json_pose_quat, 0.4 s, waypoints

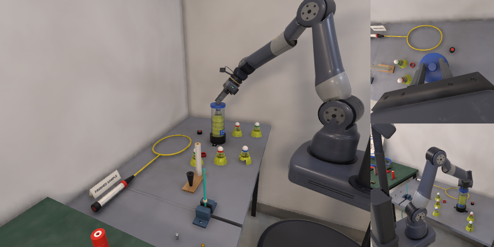R 579 27 237, 50 40 -77, 62 -78 0, 36. Base. Camera -30 882 526, 66 -66 -36, -72 -69 -6
{"arm": {"position": [0.579, 0.027, 0.237], "rotation": [0.112, -0.888, -0.309, -0.321], "gripper": 0.036}, "base": [0.000, 0.000, 0.000]}

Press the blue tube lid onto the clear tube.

{"arm": {"position": [0.569, 0.019, 0.253], "rotation": [0.112, -0.889, -0.310, -0.318]}}
